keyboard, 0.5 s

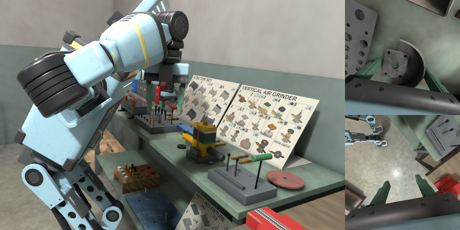R -11 149 667, -1 100 -1, 100 1 -4, 68. L -6 394 1776, 0 100 1, -80 0 -60, 110. Base. Camera 407, 2 24 97, 100 -7 0

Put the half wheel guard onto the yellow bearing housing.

L> x24
